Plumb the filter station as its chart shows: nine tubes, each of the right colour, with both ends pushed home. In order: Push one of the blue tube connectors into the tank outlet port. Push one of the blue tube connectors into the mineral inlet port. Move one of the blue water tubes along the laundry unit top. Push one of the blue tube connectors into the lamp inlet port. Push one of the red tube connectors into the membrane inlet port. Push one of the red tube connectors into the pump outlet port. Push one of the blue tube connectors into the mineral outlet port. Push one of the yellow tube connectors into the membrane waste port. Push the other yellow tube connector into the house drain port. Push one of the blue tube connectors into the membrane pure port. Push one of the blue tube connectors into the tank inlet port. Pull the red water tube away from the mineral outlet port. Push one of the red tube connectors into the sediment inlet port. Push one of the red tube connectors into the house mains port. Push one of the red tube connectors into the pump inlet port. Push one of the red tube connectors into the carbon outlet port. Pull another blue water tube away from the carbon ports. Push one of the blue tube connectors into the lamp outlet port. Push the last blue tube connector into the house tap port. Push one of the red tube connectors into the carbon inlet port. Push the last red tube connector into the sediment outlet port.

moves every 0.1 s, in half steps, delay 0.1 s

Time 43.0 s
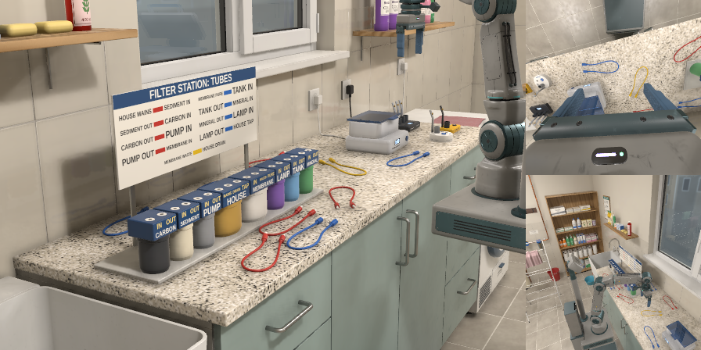C515 R620560839499600500436499423110e663518764

hold
R500504500
R500512500e500514500
R500526500e500528500
R500538500e500540500
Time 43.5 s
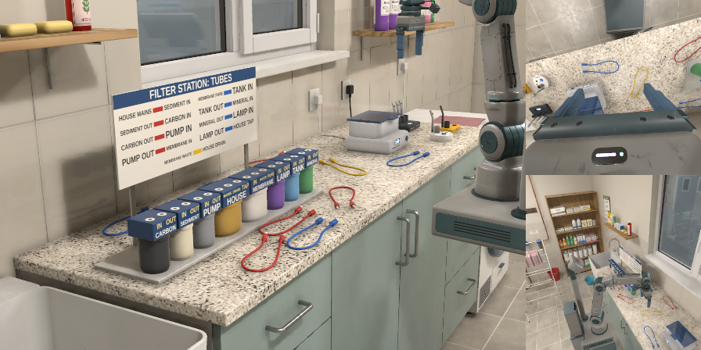C515 R620562839499600500436499423110e663518764

R500548500e500542500
R500554500e501544497
R500550500e502544499
R500544500e500544500
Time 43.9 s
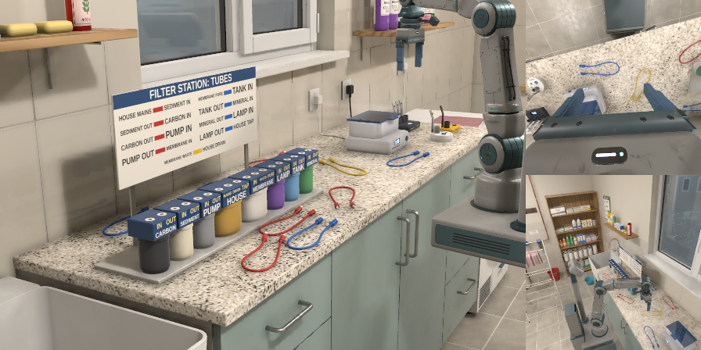C515 R620572839499600500436499423110e663527764

R500540500e500544500
R500542500e500544500
R500546500e500544500
R500546500e500544500
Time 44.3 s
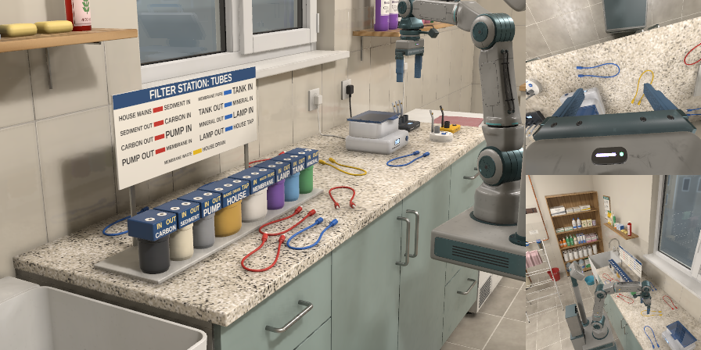C515 R620581839499600500436499423110e663536764

R500544500e500544500
R500542500e500544500
R500540500e500544500
R500540500e500544500
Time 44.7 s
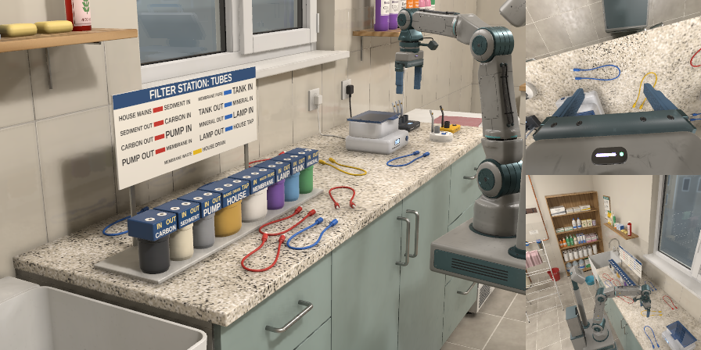C515 R620591839499600500436499423110e663546764

R502540499e500544500
R500532500e498544501
R500518500e498530501
hold
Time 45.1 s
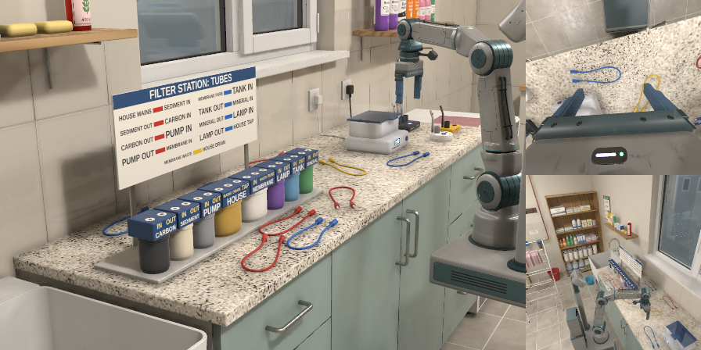C515 R620598839499600500436499423110e663555764

hold
R500502500
hold
hold
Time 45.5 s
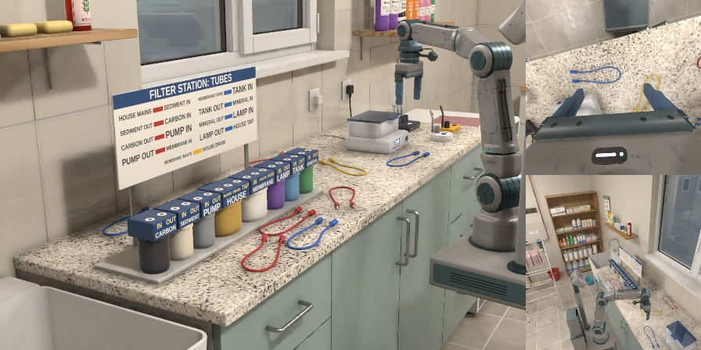C515 R620598839499600500436499423110e663557764

R512518514499480487460
R526536529501458472460
R532552541499446466460
R537556546500446463475
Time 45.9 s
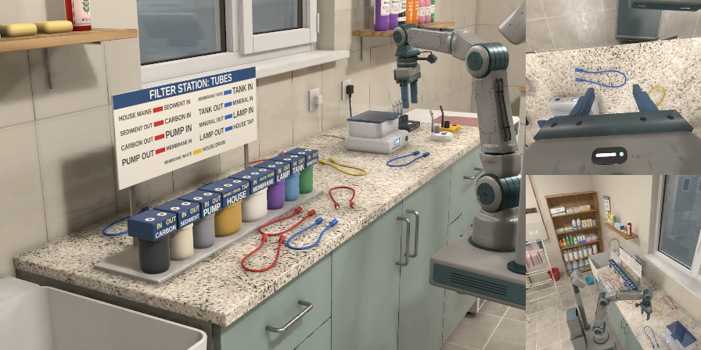C515 R623603843512599501452506412057e661557767

R540560551500444463500
R540564555500444463500
R541566557500444463500
R539568558501444465500
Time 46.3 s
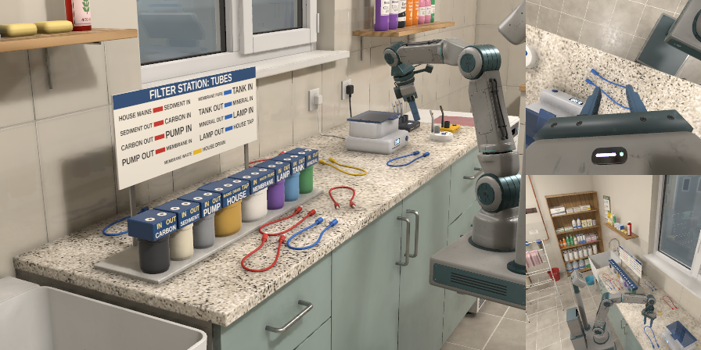C515 R631616854535593510494513401045e658559773

R537568557503444464500
R535566554503444464500
R530566550500444463500
R526564547501444465500
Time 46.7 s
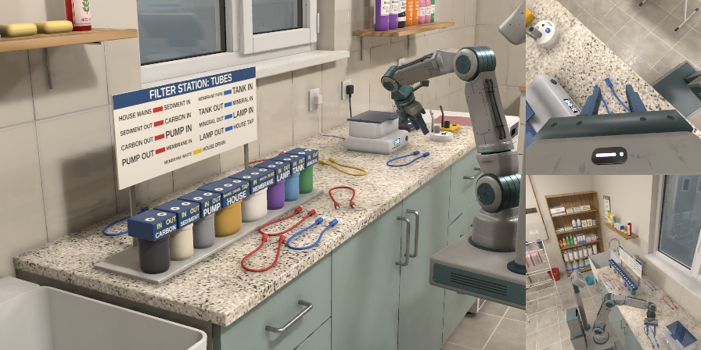C515 R639631866550582529537510407045e655561777

R520560535502454471500
R513554523502466478500
R504534511500480488500
hold
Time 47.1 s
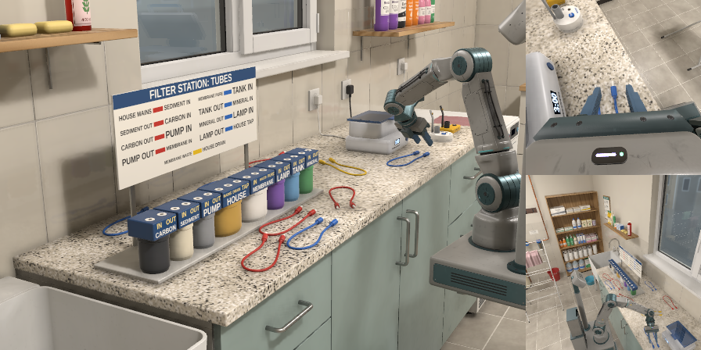C515 R643643872554571545563500423045e654562780

hold
hold
R504512503509498491479
R507524505515494485500
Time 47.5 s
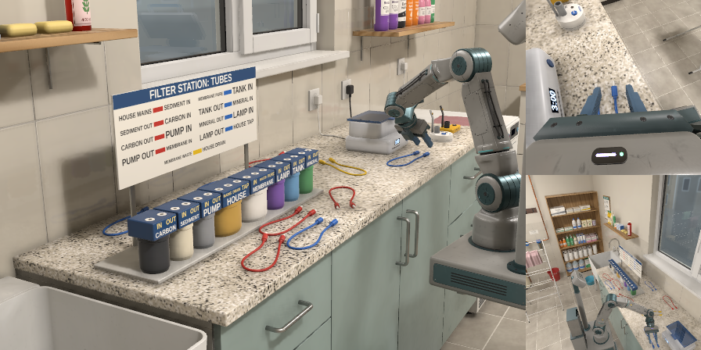C515 R643643873554570546565500424040e653562780

R503532505512494489500
R504530503
R504526503
R501520502
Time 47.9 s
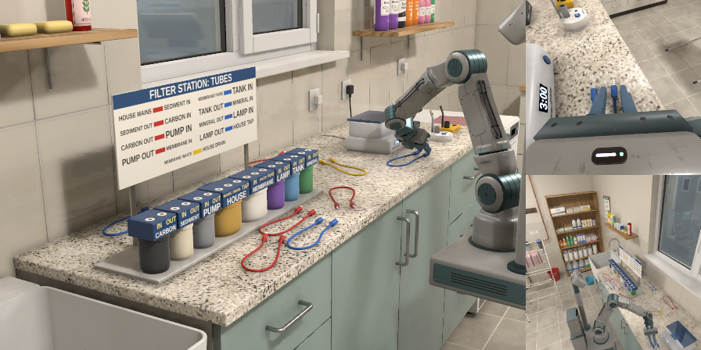C515 R644649874558563552567501426024e651563782

R500512500
hold
hold
R500498500500500500476
